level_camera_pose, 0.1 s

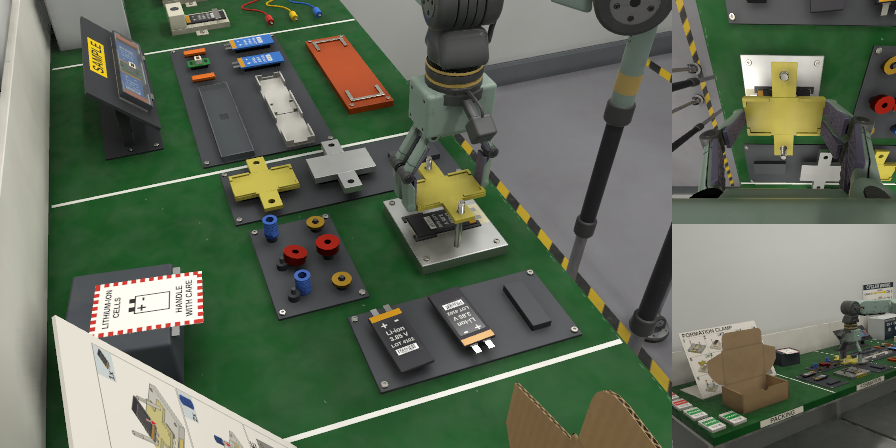R 119 517 675, 0 100 0, -95 0 -31, 91. Base. Camera 589, -2 65 76, 100 3 0
R530629419500600500405500469091 B500500500

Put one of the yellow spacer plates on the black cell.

R530629418500600500405500469081
